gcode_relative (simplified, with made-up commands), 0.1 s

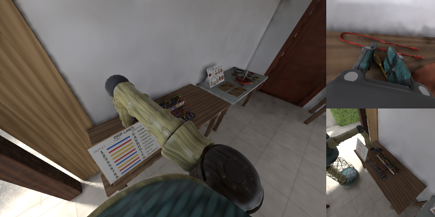R 907 -388 30, 77 -49 -41, -54 -84 -1, 31. Base. Head -45 42. Camera 109 -60 859, 52 -53 -67, -71 -70 0

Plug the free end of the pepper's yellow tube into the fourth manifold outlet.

G4 P0
